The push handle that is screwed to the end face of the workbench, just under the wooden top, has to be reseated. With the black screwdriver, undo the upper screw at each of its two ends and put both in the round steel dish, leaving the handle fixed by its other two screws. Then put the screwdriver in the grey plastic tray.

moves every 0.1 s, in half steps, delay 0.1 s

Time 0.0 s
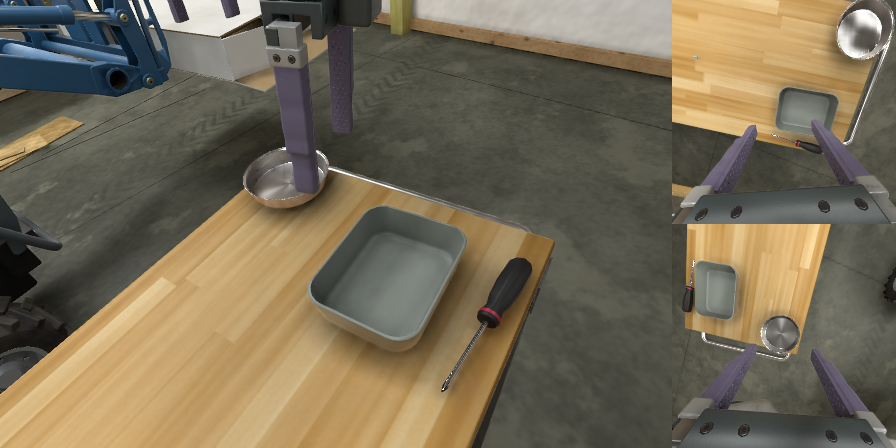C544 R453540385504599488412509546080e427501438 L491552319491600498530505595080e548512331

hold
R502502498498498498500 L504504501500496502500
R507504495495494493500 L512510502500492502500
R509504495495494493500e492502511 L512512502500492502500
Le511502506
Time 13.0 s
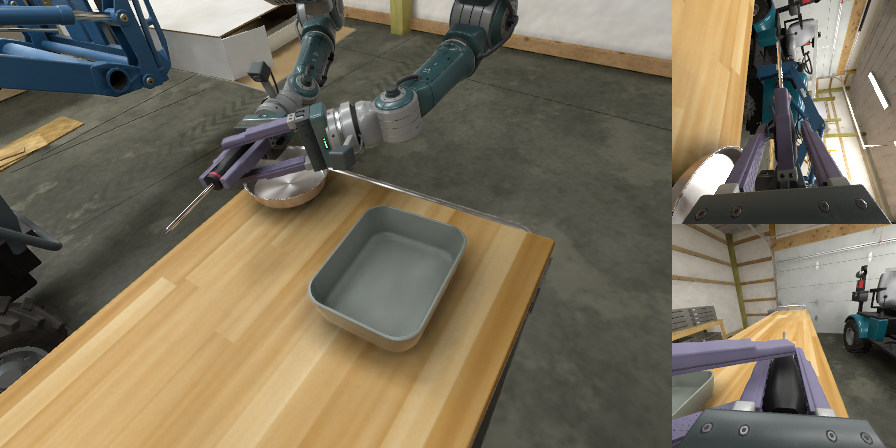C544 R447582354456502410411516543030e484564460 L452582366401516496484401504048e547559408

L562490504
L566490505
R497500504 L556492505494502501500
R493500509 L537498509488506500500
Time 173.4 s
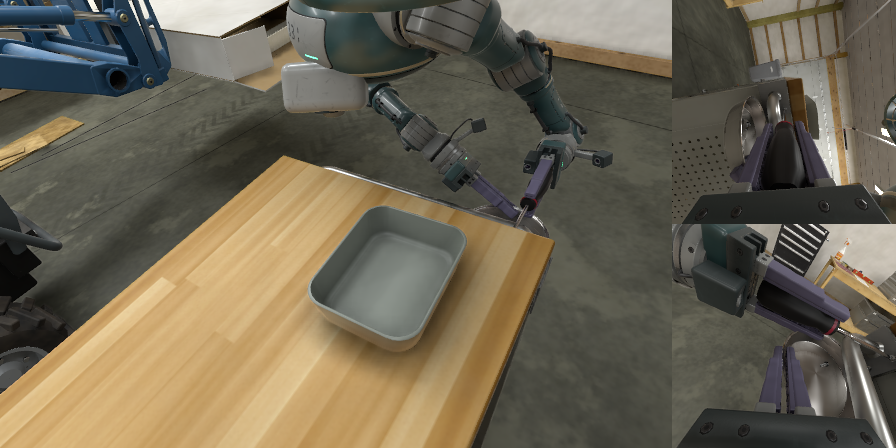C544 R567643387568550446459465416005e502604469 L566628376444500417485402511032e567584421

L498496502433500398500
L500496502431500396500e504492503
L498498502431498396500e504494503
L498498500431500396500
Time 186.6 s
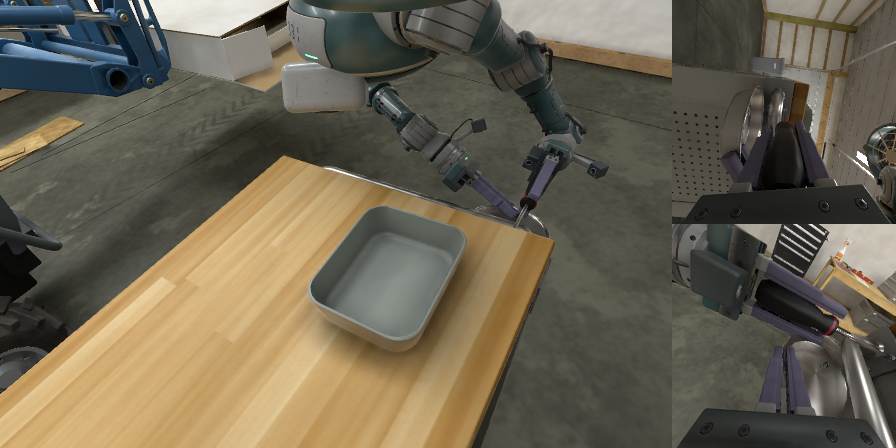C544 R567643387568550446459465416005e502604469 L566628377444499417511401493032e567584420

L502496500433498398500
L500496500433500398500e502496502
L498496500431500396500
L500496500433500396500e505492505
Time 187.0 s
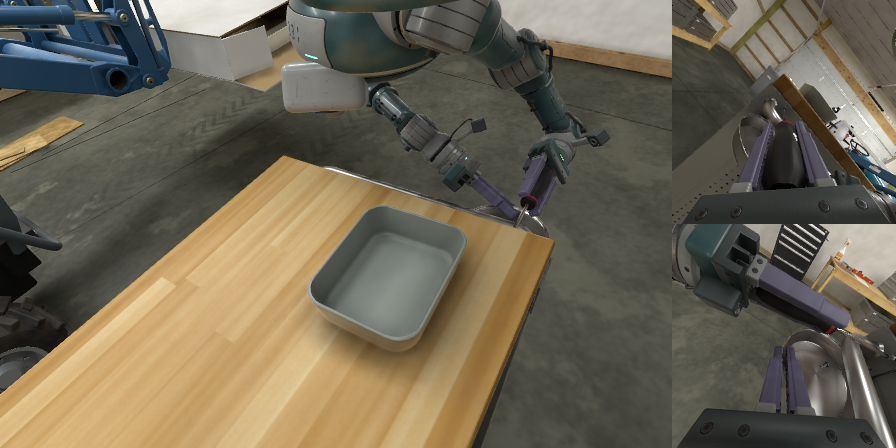C544 R567643387568550446459465416005e502604469 L566627377444500417447424536032e567583421

L498498502431498396500e506492503
L498498502431500396500
L498498500436500403500e502496502
L495498493458500436500
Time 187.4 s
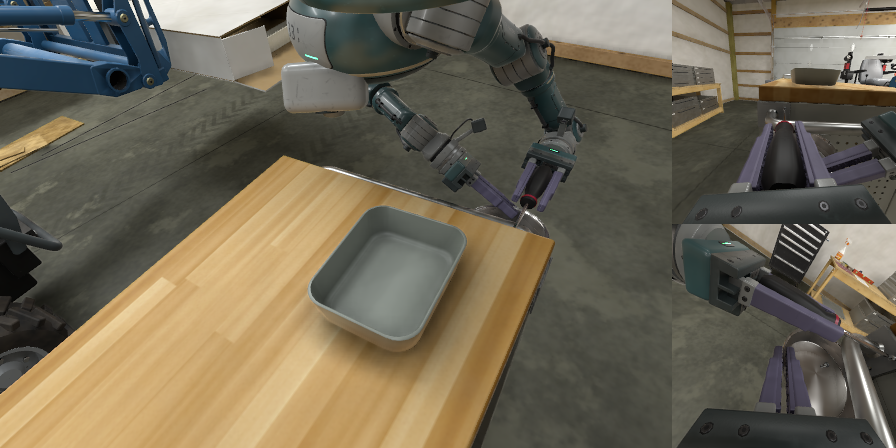C544 R567643387568550446459465416005e502604469 L566627377444500417417497556032e567582422

L491498489487500478500
L493500489522500533500
L497502494549500575500e515492492
L499504492563502599500
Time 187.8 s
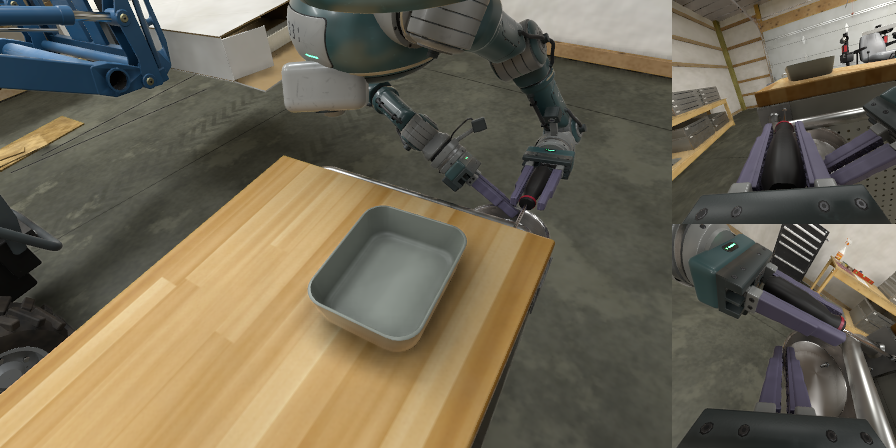C544 R567643388568550446459465416005e502604469 L565627376444500417417502556032e567580423

L499504492569502604500
L499504492571502604500
L497504494571502606500
L497504494571502606500
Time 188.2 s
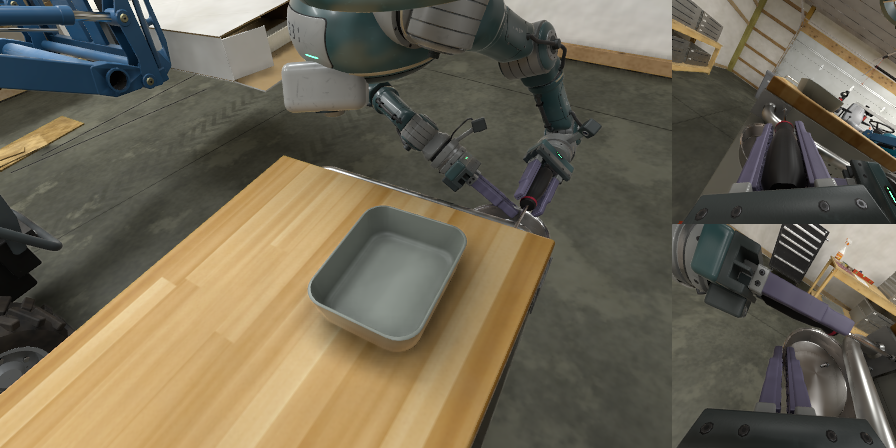C544 R567643387568550446459465416005e502604469 L566627376444500417442429539032e571580420

L495504493569502604500
L495504493569502604500
L495504495569502606500
L495504495569502606500
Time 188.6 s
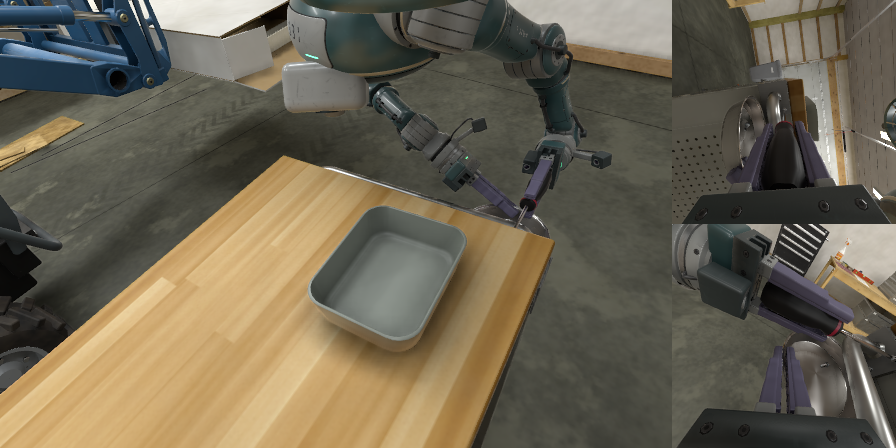C544 R567643388568550446459465416005e502604469 L565628376444500417504400497032e572579417

L493504495569502606500
L493502495571502606500
L493502495569502604500
L493500495569502606500
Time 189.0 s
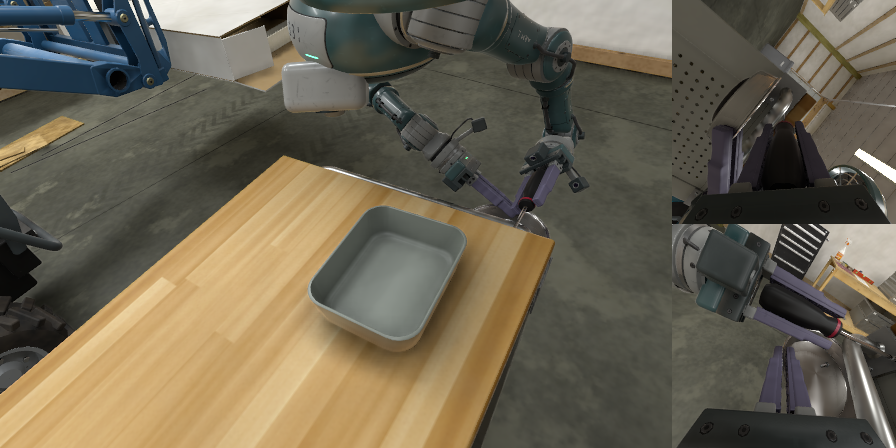C544 R567643388568550446459465416005e502604469 L565628376444500417564437457032e574580415

L493500495569502606500
L495500495569502606500e515496480
L495498495569504606500
L495498495569504606500e516498472
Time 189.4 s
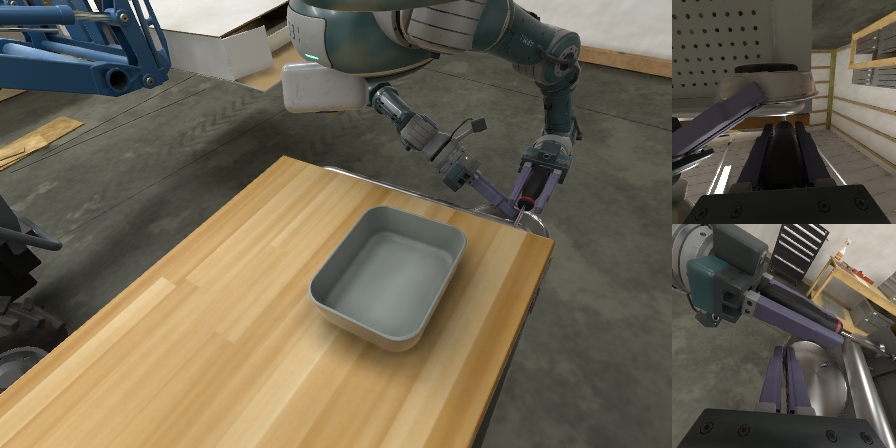C544 R567643387568550446459465416005e502604469 L564628377445500417582515445032e575579413

L495498495569502606500
L495498495569502606500
L495496493569502604500
L497496494569502606500
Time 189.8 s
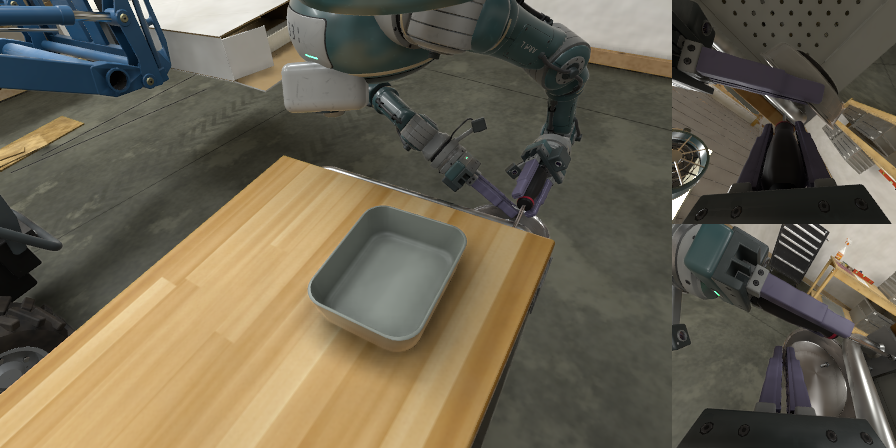C544 R567643388568550446459465416005e502604469 L564628377444500417546583469032e577579410

L497496494569502604500
L499498494569502606500
L499498492569502606500
L499498492569502606500
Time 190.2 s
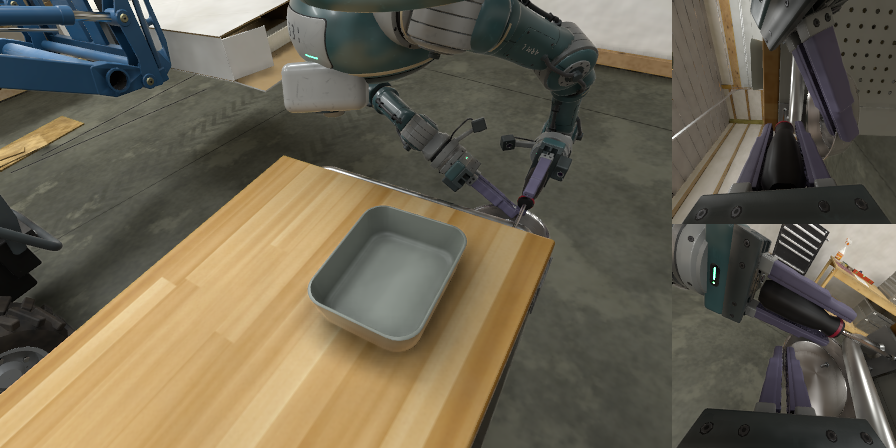C544 R567643387568550446459465416005e502604469 L564627377444500417480597513032e579578407

L499498492565502600500
L499500492544502566500
L497500494520500531500
L497500494505500509500
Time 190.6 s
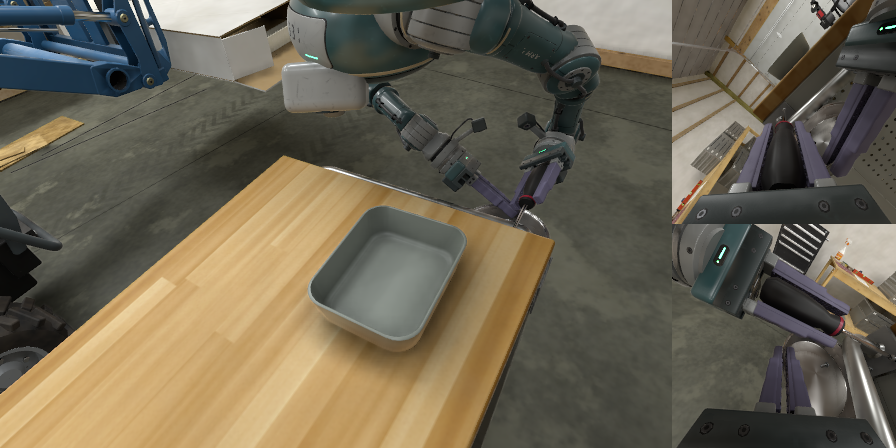C544 R567643387568550446459465416005e502604469 L565627376443500417436563544032e580579405

hold
hold
hold
L500500500e494500513
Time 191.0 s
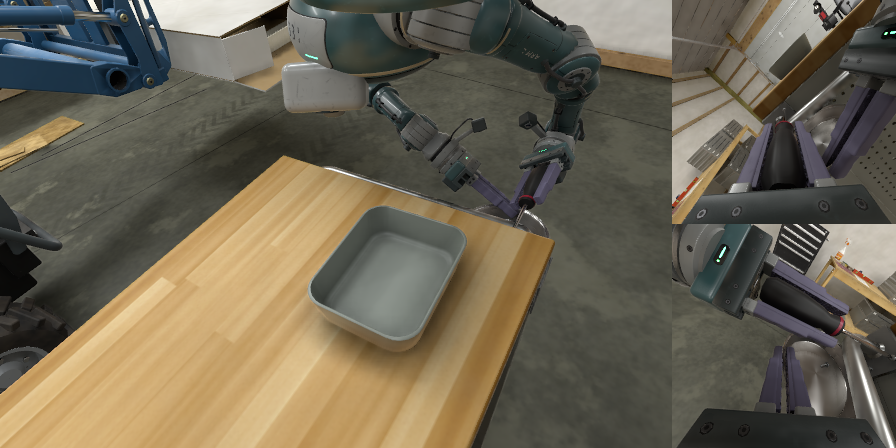C544 R567643387568550446459465416005e502604469 L565627376444500417435562544032e580579405

L503500506495500493500e489502525
L503502508475500462500
L501502506451500425500
L500502502436500403500
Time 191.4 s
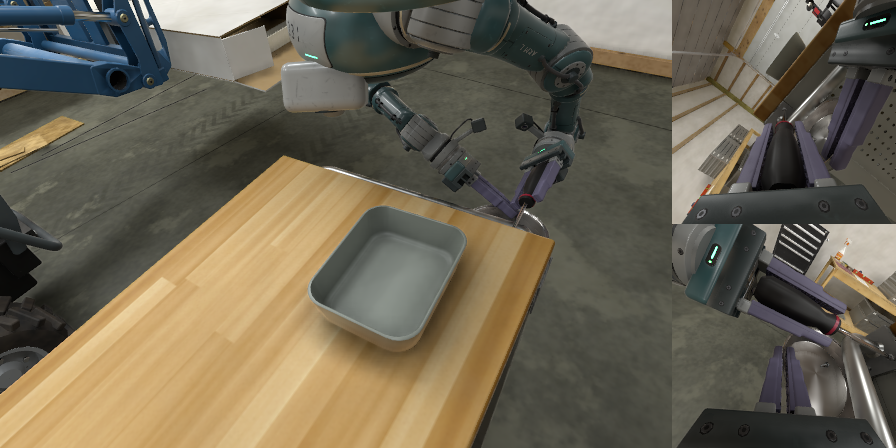C544 R567643387568550446459465416005e502603469 L565627378444500417446575537032e578579408

L500502500435500398500
L500504502433498398500
L500502502433500398500
L500502500433500398500
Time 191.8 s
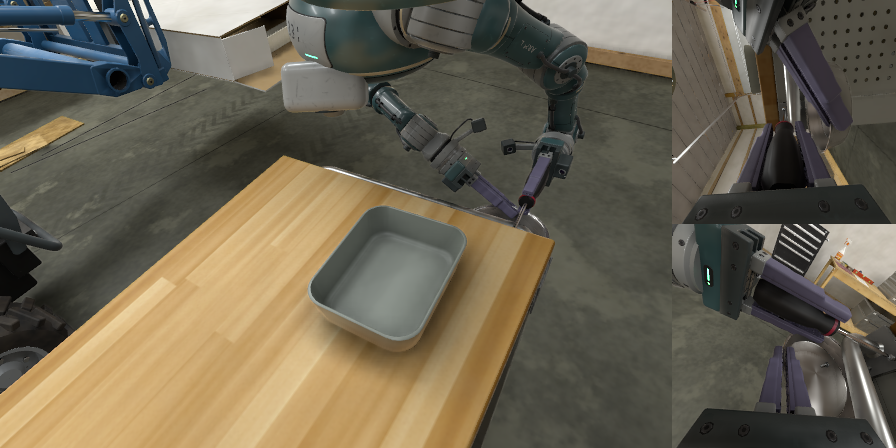C544 R567643387568550446459465416005e502603469 L565627378444500417508599494032e577579410

L500502498433500396500
L500504498433498396500
L502504500431498396500
L502504500433500398500
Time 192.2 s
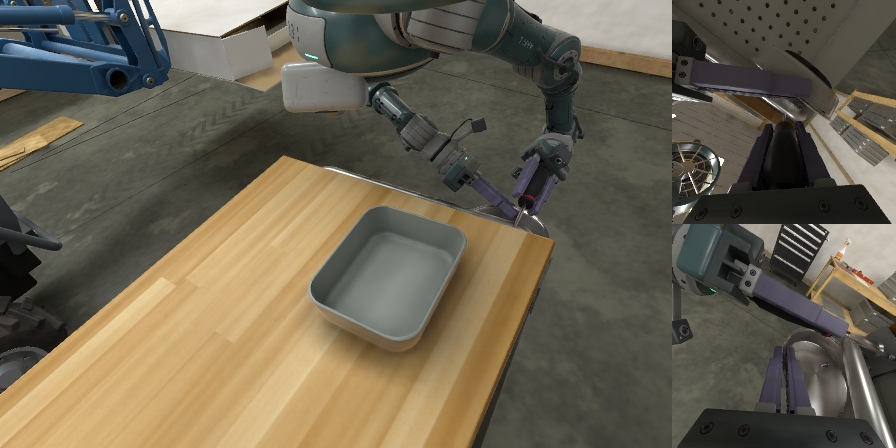C544 R567643387568550446459465416005e502603469 L565628378444500417567559455032e575579412

L502502498433500398500
L502500498433500396500
L504500499433498396500
L504500499433498396500
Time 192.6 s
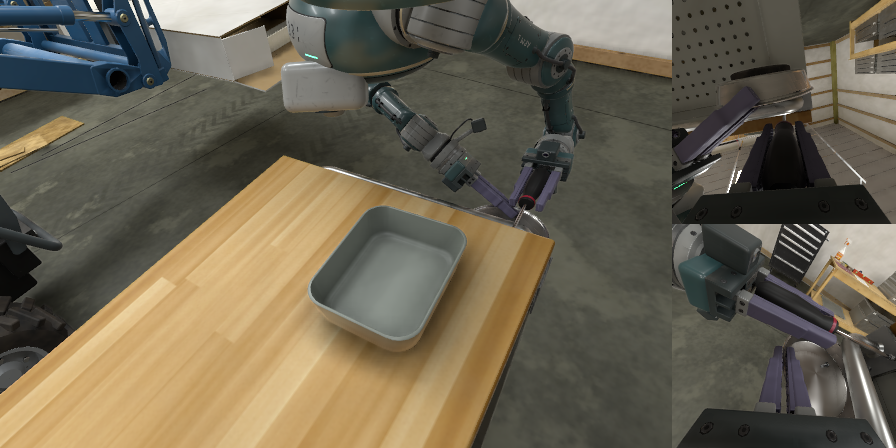C544 R567643387568550446459465416005e502603469 L565628377443500418581481445032e574581414

L504500499433500398500
L502498498433500398500
L502498498431500396500
L502498498431500396500
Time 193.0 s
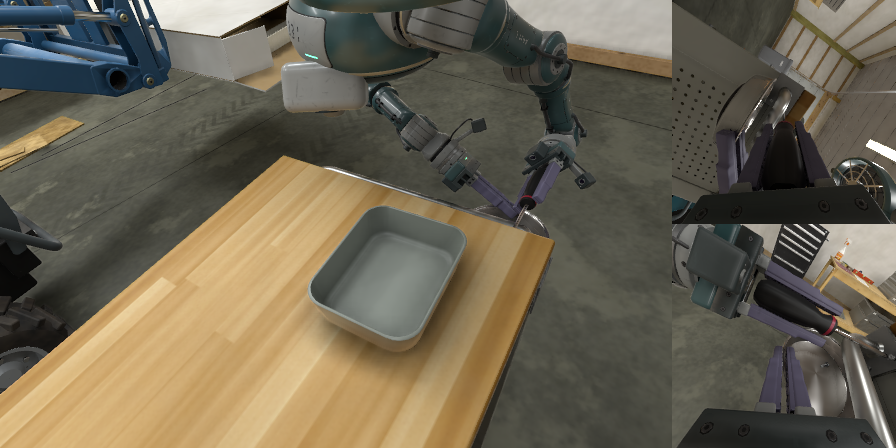C544 R567643387568550446459465416005e502603469 L566628377444500417543415471032e572581416

L502496498431500396500
L502496498431500398500
L500496498431498398500
L500496500431498396500
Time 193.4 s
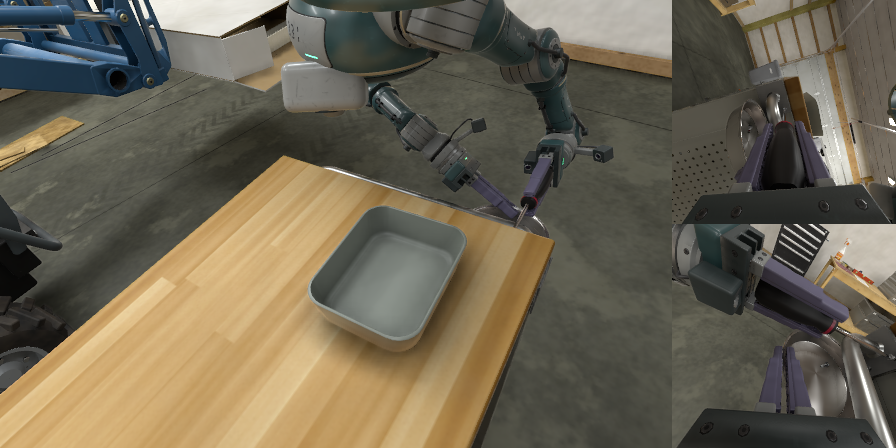C544 R567643387568550446459465416005e502603469 L566628377443500418477404516032e571581417

L498496500433498396500
L500496502433500396500
L498496500431500396500
L498498502433500398500
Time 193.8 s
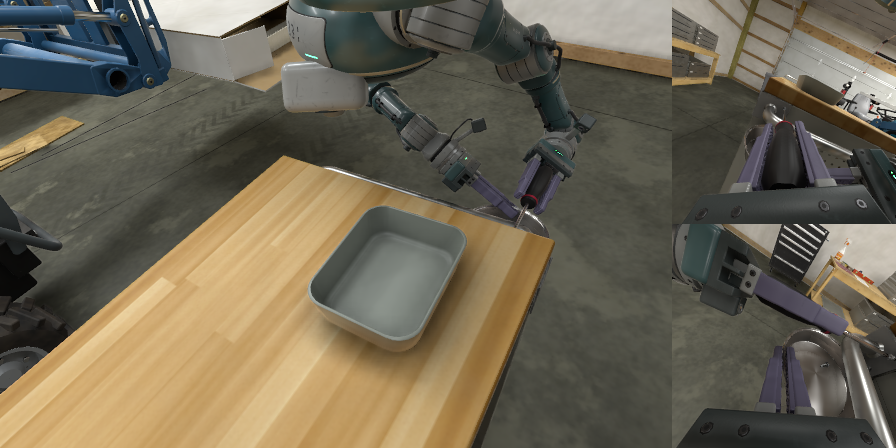C544 R567643387568550446459465416005e502603469 L566627377444500417425457551032e569581420

L498498500436500405500
L495498495458500436500
L492498487485500478500
L493500489522500531500e510488503
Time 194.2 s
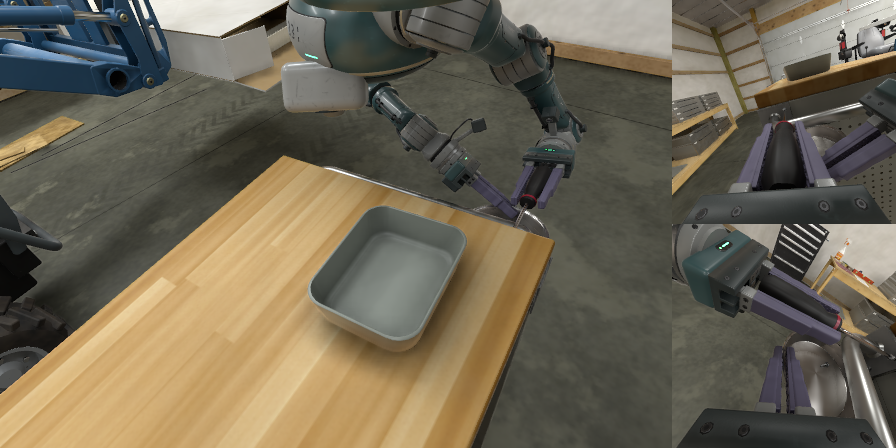C544 R567643387568550446459465416005e502603469 L565627376444500417419519555032e567582422

L497502492549500575500e517490492
L499502492565502600500
L499504492569502604500
L499504492569502604500
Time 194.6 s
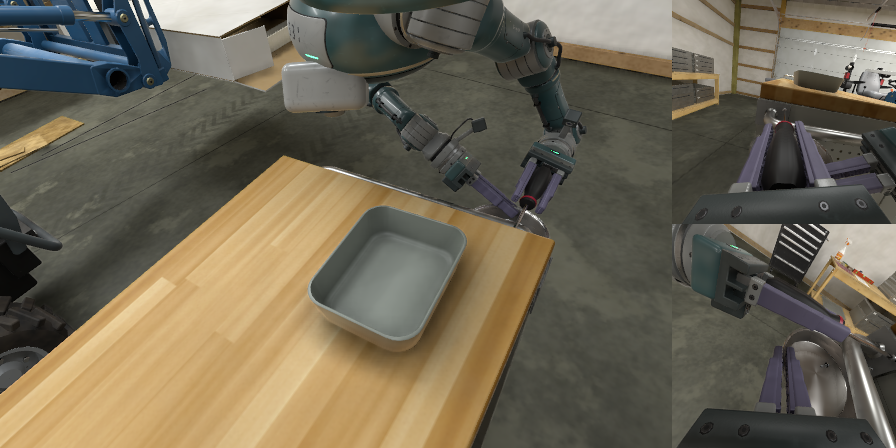C544 R567643388568550446459465416005e502604469 L565627376444500417423463552032e569580421

L497504494569502606500
L497504494571502606500
L497504494571502606500
L495504493571502606500
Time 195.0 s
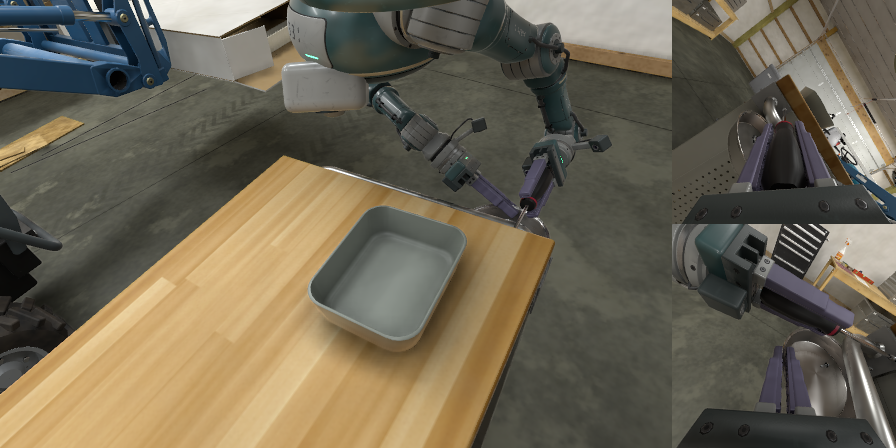C544 R567643387568550446459465416005e502604469 L566627376444500417471406520032e572580418

L495504495569502604500
L495504495569502604500
L493504495569502606500
L493504495569502604500
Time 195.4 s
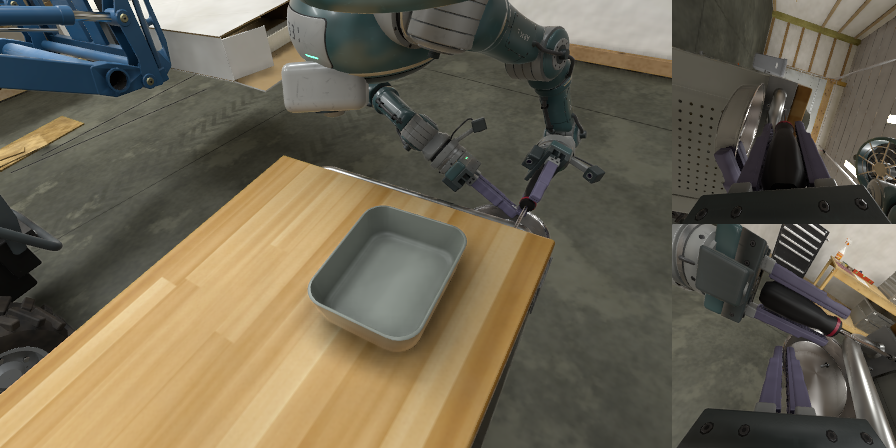C544 R567643387568550446459465416005e502604469 L565628376444500417538411475032e573580416

L493502495569502606500
L493502495571502606500
L493500495571502606500
L493500495569504606500
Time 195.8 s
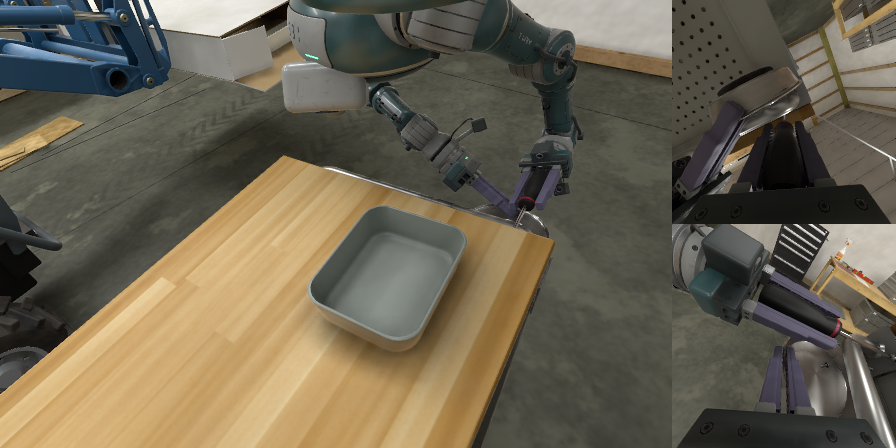C544 R567643388568550446459465416005e502604469 L565628376445500417580473447032e574580414

L493500495569504606500e513498478
L493498495569502606500e516496474
L495496495569502606500e517494476
L495496493569504606500
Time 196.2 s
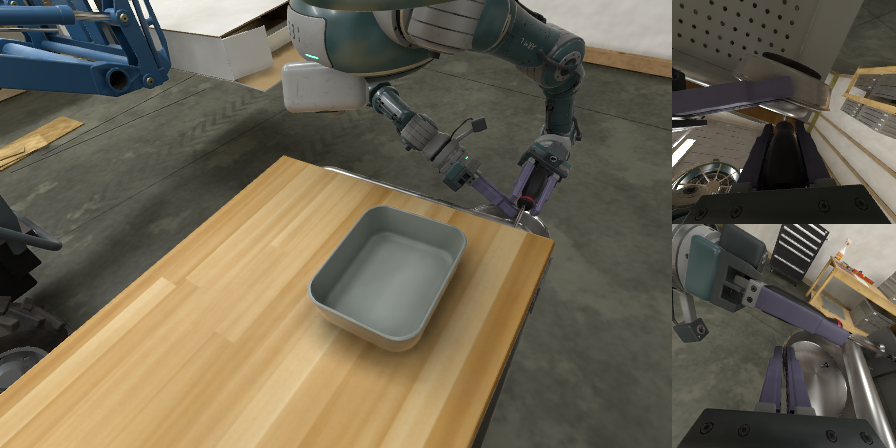C544 R567643388568550446458465416005e502604469 L564628377445500417570553453032e576579411

L497496494569504606500
L497496494569502604500
L497496494569502606500
L497498494569502606500
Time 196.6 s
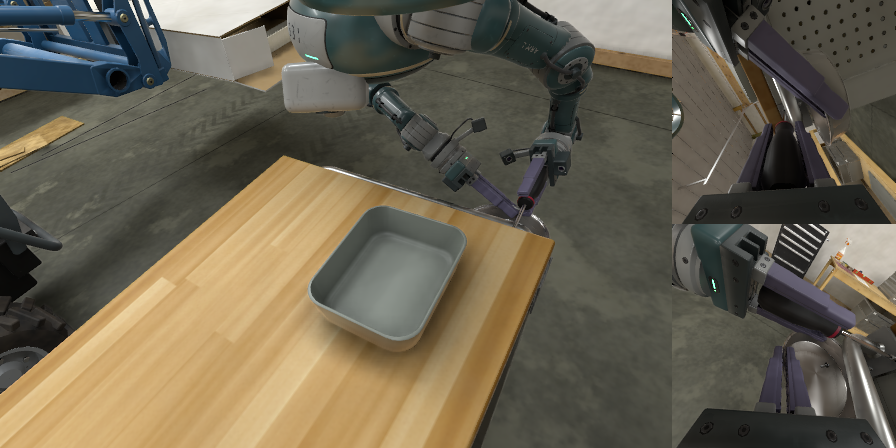C544 R567643387568550446459465416005e502604469 L564627377444500417514598490032e578578408

L499498492569502606500
L499498492569502604500
L499498492565502600500
L499500492544500566500
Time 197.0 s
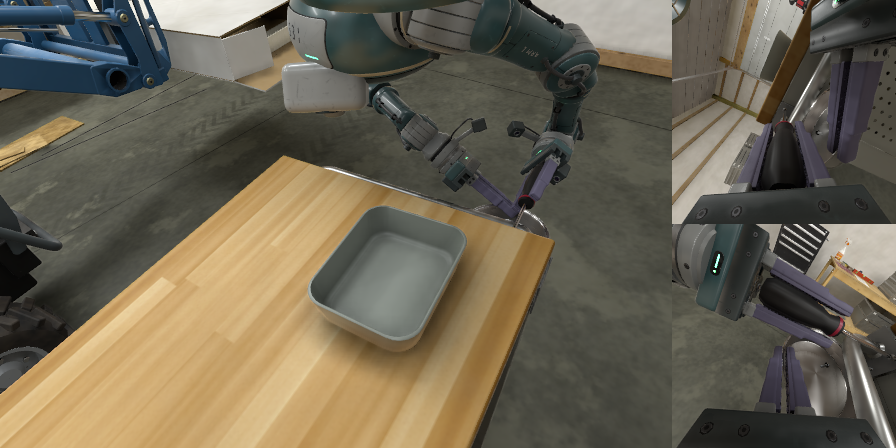C544 R567643388568550446459465416005e502604469 L565627377444500417449579534032e579579406

hold
hold
hold
L500500500500502502500e494500513
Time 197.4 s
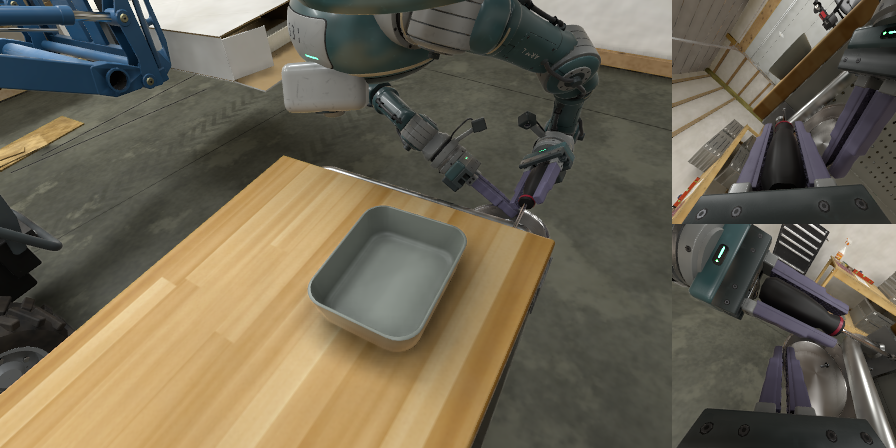C544 R567643388568550446459465416005e502604469 L565627377444500417435562544032e580579405

L503500506497500496500e489502525
L503502508477500463500e489502525
L503502506451500425500
L500502502436500403500
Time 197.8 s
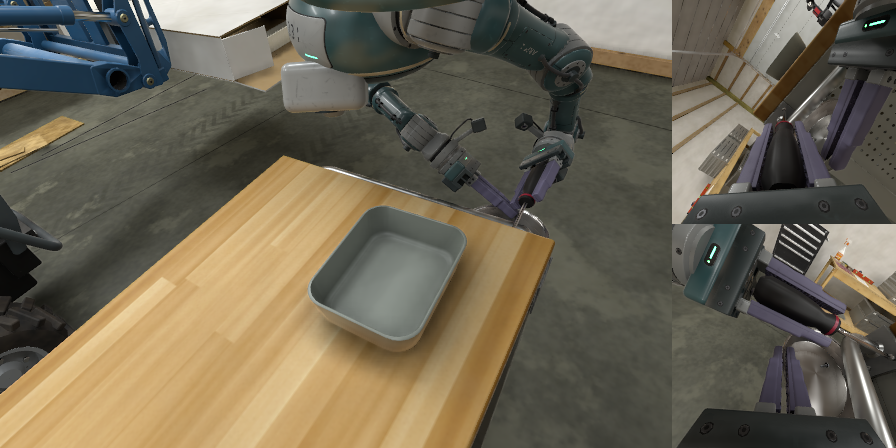C544 R567643387568550446459465416005e502603469 L565627378444500417445575537032e578579408

L500502500433500398500
L500502502433498396500
L500504500433498396500
L500504500433500398500
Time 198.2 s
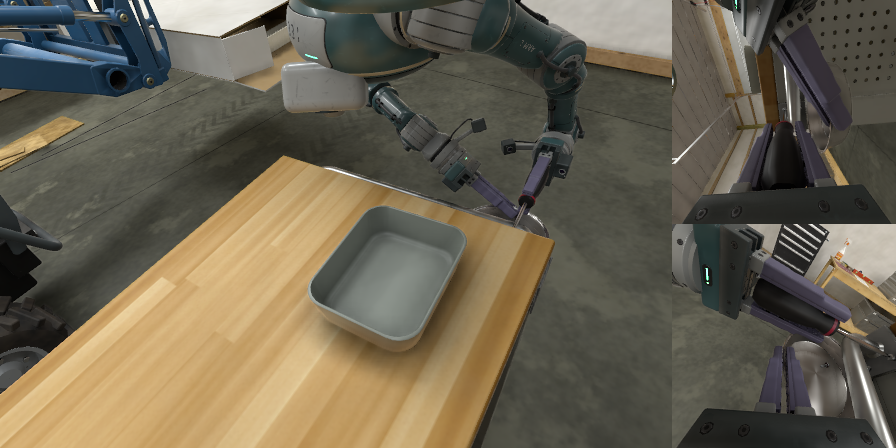C544 R567643387568550446459465416005e502604469 L565627378444500417508600494032e577579411

L500504500433500396500
L502502500433500396500
L502502498433498398500
L502502498431500396500
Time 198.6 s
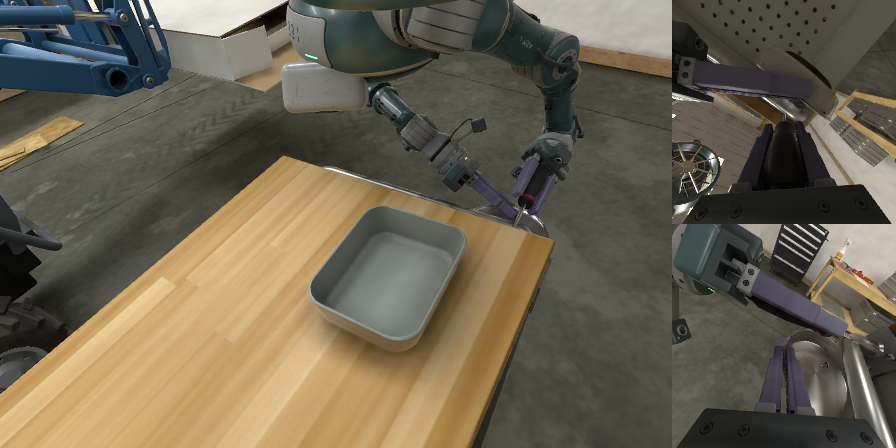C544 R567643387568550446459465416005e502604469 L565628378444500417567559455032e575580413

L502502498433500398500
L502502498433500396500
L504502499433498398500
L504500499433498398500
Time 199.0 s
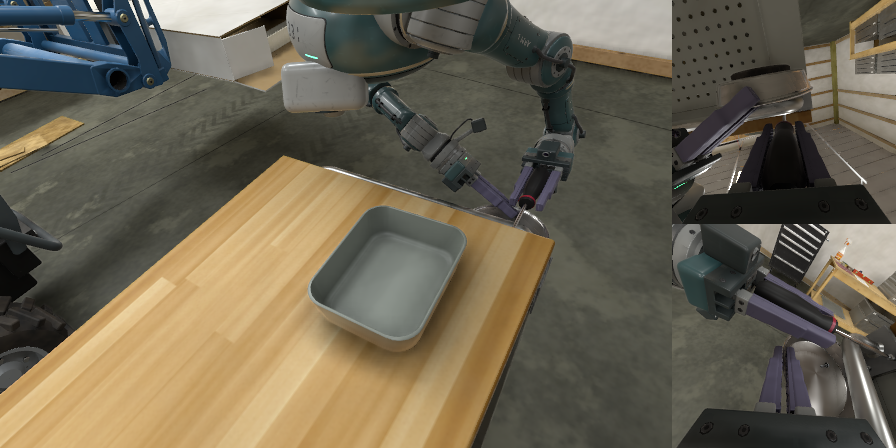C544 R567643387568550446459465416005e502604469 L565628378443500418581481444032e574581414

L504498499431500396500
L503498496433500396500
L502498498433500398500
L502498498433500398500
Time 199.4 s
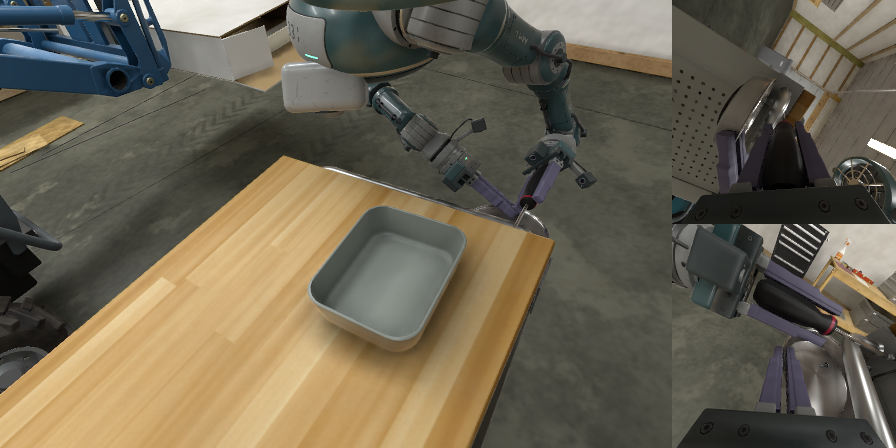C544 R567643387568550446459465416005e502604469 L566628377444500417543414471032e572581416

L502496498431500396500
L500496498431500398500
L500496500431498398500
L500496500433498398500
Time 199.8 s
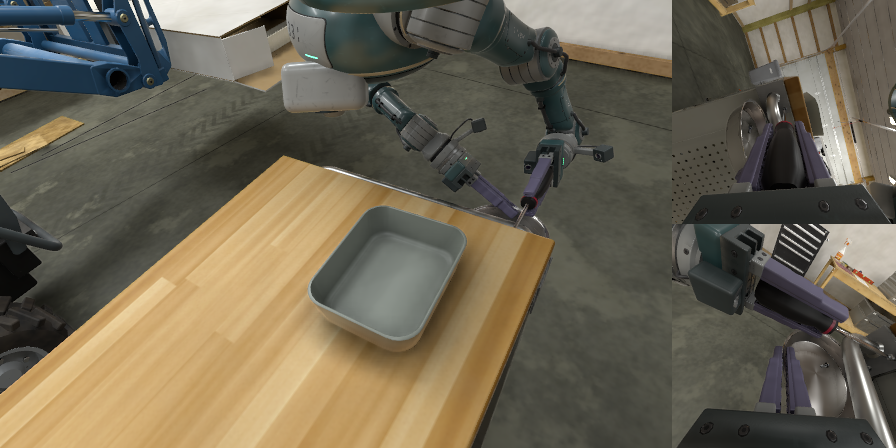C544 R567643387568550446459465416005e502604469 L566628377443500418477404516032e571581418

L500496500433498396500
L500496502431500396500
L498498502431500396500
L498498502431500396500
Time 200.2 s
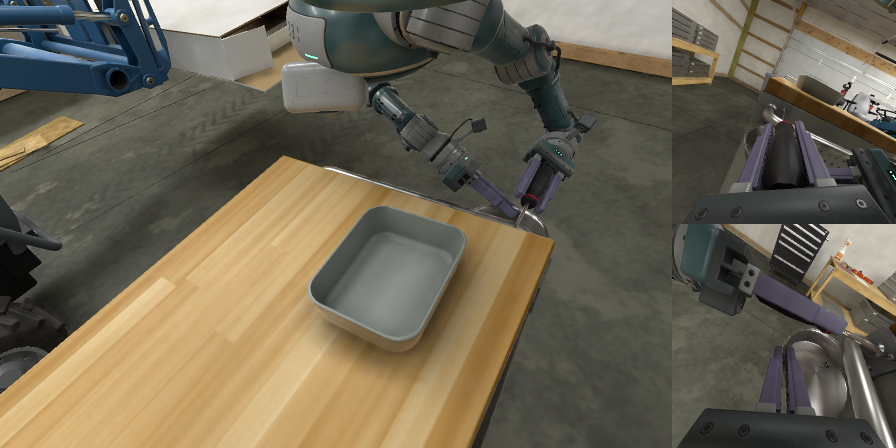C544 R567643387568550446459465416005e502604469 L566627377444500417425457551032e569581420

L498498500438500403500
L495498493458500436500
L492498487485500478500e503490506
L493500489522500533500
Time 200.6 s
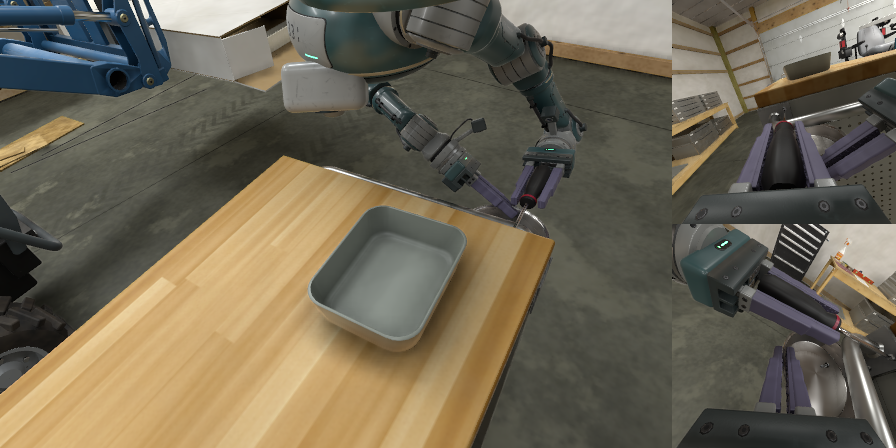C544 R567643387568550446459465416005e502604469 L565627377444500417419520555032e567582422

L499502492550502575500
L499502492565502600500
L499504492569502604500
L497504494569500606500
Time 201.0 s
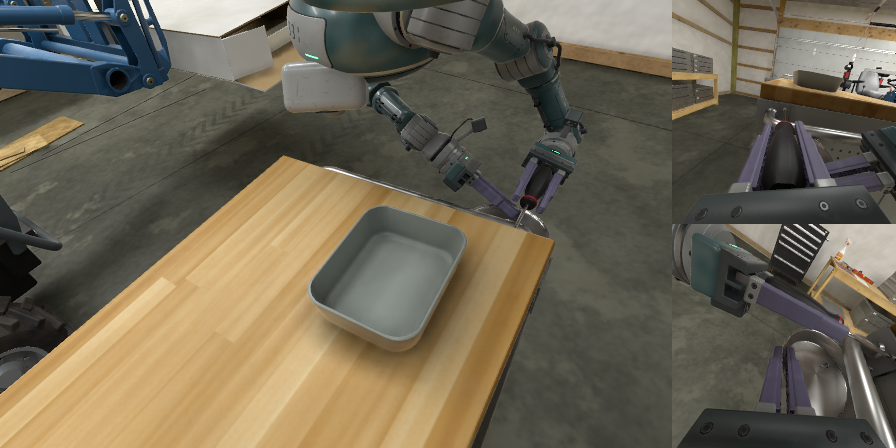C544 R567643387568550446459465416005e502604469 L566627376444500417423463552032e569580421

L497504494569500606500
L497504494571502604500
L497504494569504604500
L495504493569502606500
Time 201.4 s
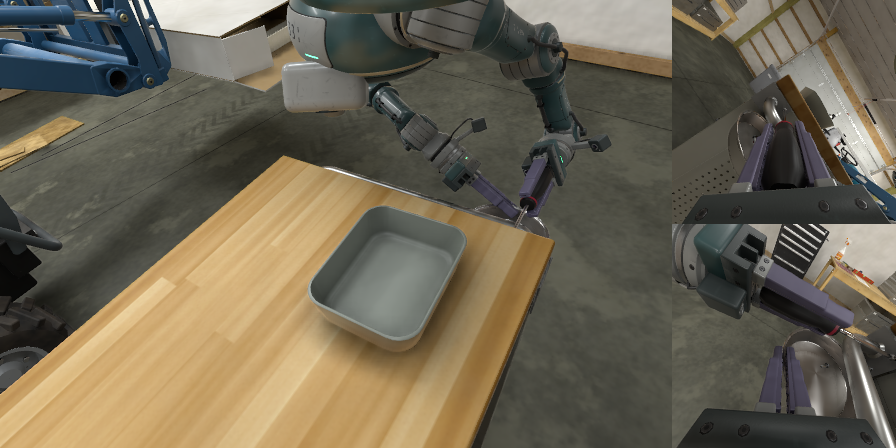C544 R567643388568550446459465416005e502604469 L566627376444500417471407520032e571580419

L495506495569502604500
L495504495571502606500
L495504495571502606500
L492502497571502606500
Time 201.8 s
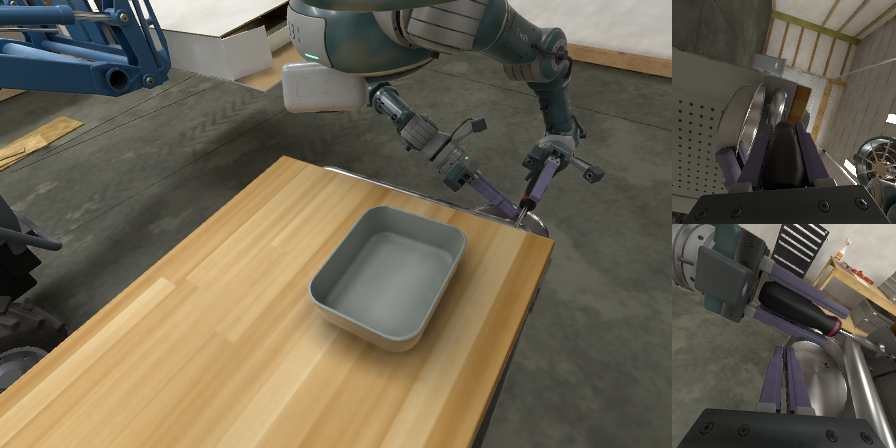C544 R567643387568550446459465416005e502604469 L566628376444499417538411475032e573580416

L492502497569502604500
L493502495569502604500
L493500495569504606500
L493500495569504606500
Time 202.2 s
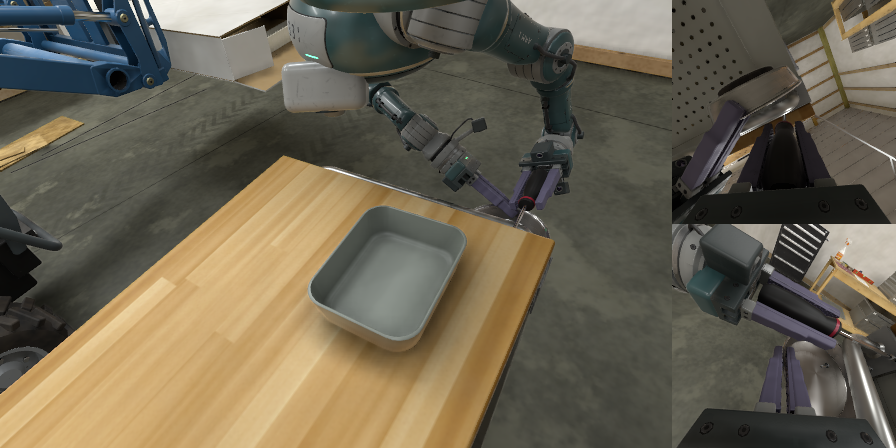C544 R567643388568550446459465416005e502604469 L565628377445500417580473447032e574580415

L493500495569502606500
L493498495569502606500e517496476
L495498495569502606500e518496472
L495496493569504606500
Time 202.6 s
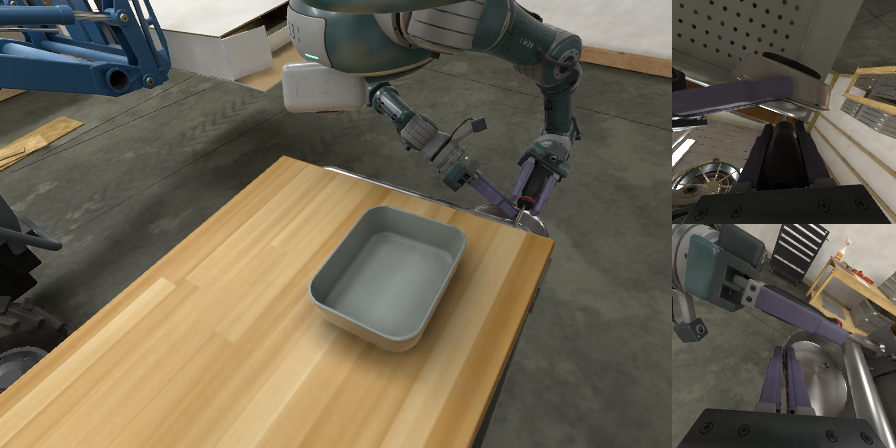C544 R567643388568550446459465416005e502604469 L564628377445500417570553453032e576579412

L497496494569504606500
L497496494569502606500
L497496494569502604500
L497496494569502604500
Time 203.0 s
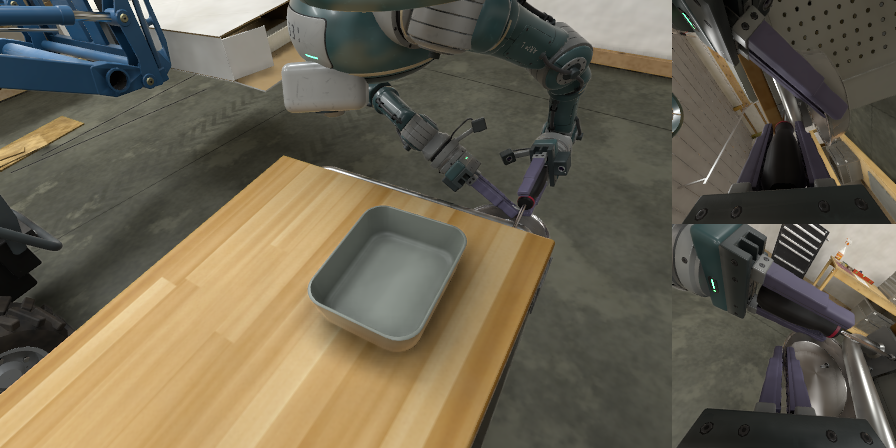C544 R567643388568550446459465416005e502604469 L564627377444500417514599490032e578579409

L499498492569502606500
L499498492568502608500
L499500492563502599500
L499500492544502566500
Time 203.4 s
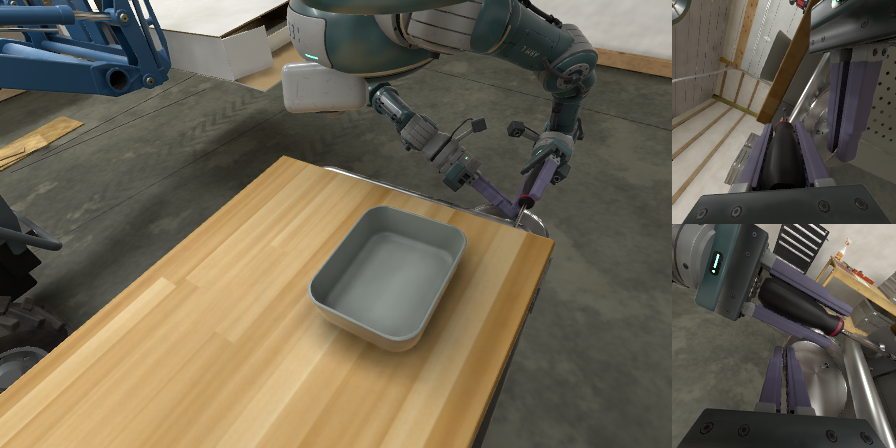C544 R567643388568550446459465416005e502604469 L565627377444500417449579534032e579579406

L497500494
L497500494505500507500
hold
hold
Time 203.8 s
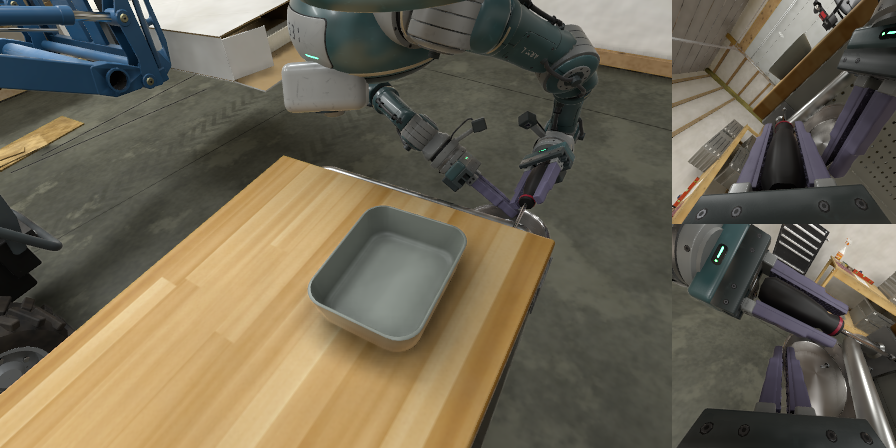C544 R567643388568550446459465416005e502604469 L565627377444500417435562544032e579579405

hold
L500500500e496502512
L503502506497500496500e489504523
L505502509476500465500e487504524
L503502506453500429500
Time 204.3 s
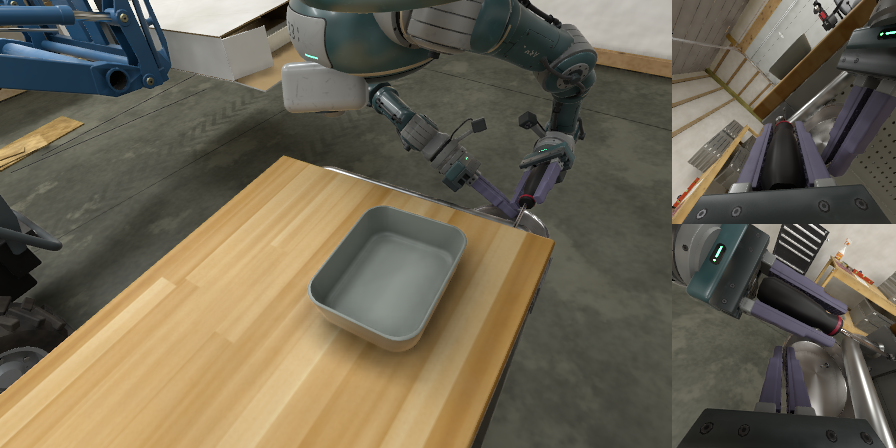C544 R567643387568550446459465416005e502604469 L565627377444500417435563544032e578579407

L500500502438500405500
L498502500435500400500
L498502502435500400500
L500504502437498401500
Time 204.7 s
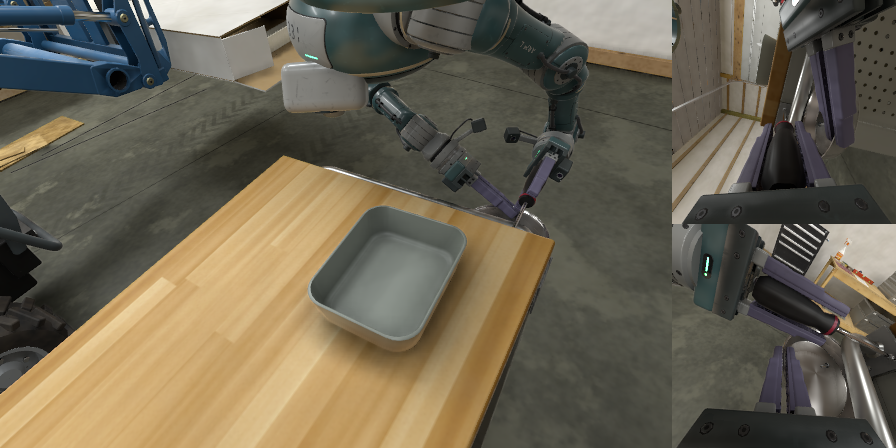C544 R567643387568550446459465416005e502604469 L565627378444499417480597513032e577579410

L500504500437498401500
L500504500435500400500
L502502498435500400500
L502502498435500400500
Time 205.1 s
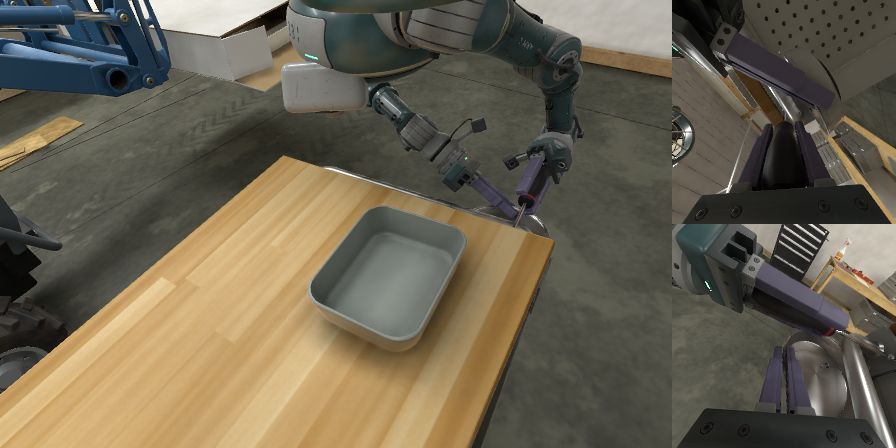C544 R567643387568550446459465416005e502604469 L565628378444500417544584470032e575580412

L502502498435498400500
L502502498435500400500
L502502498435498400500
L504502499437498401500
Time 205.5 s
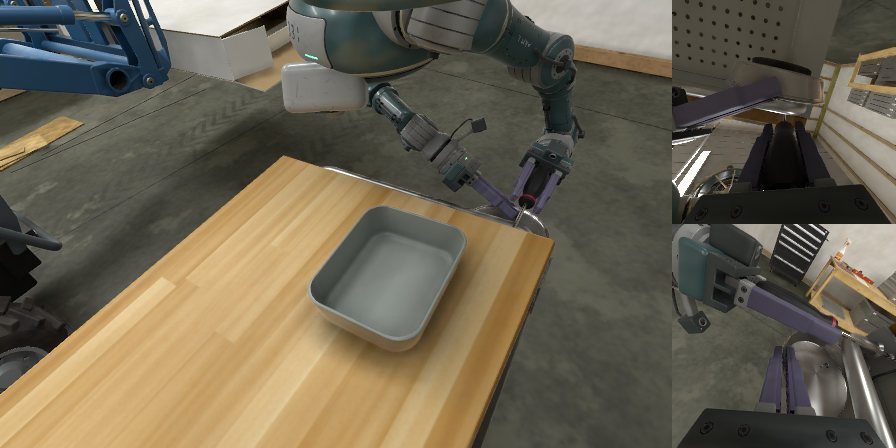C544 R567643387568550446459465416005e502604469 L565628378444500417581520445032e574581414

L502500498437498401500
L502500498435500400500
L504498499435500400500
L504498499434500402500
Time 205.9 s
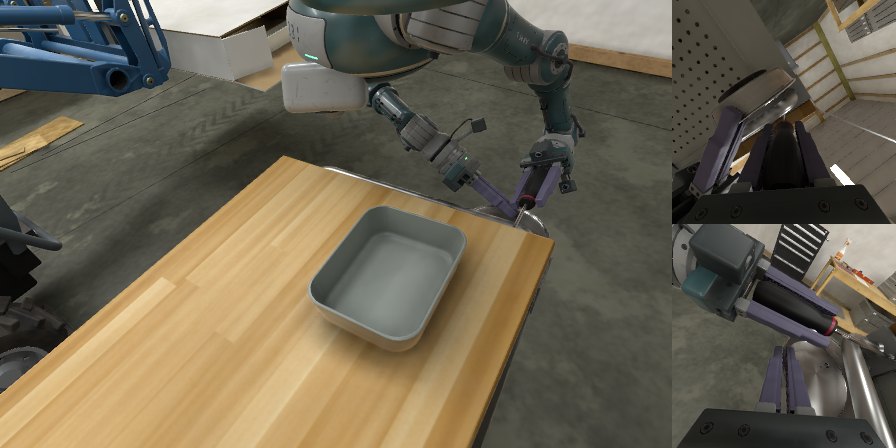C544 R567643387568550446459465416005e502604469 L566628377444500417568443454032e573581416

L502498498435500400500
L500498498435500400500
L502496498435498400500
L502496500435500400500
